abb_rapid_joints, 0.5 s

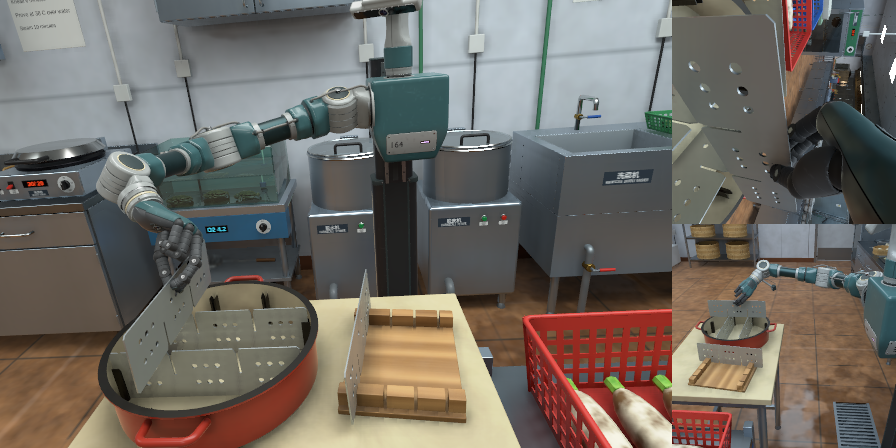R joints 63 69 -53 60 127 -65 -128, 636 -468 185, 74 -2 -67, 3 100 1, 0, tips 15 41 124, 24 53 125, 6 53 125, -10 43 56, -22 42 51. Torso joints 659. Camera 1218 -209 495, -93 0 -37, 4 100 -8
MoveAbsJ [62.8,68.8,-53.1,60.1,127.1,-64.9,-127.6], vmax, fine, tool0;
g_MoveTo 0.0;
Set_thumb [15.0,40.7,124.2];
Set_index [23.9,52.6,125.2];
Set_middle [5.5,53.0,125.0];
Set_ring [-10.2,43.0,56.2];
Set_little [-21.9,41.8,51.0];
Set_torso [659.2];

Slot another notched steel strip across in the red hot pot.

MoveAbsJ [58.6,68.3,-52.2,59.3,128.7,-63.0,-131.1], vmax, fine, tool0;
Set_thumb [16.0,55.5,118.2];
Set_index [21.7,43.8,121.5];
Set_middle [5.3,46.5,121.7];
Set_ring [-10.4,43.3,56.1];
Set_little [-21.2,40.9,51.6];
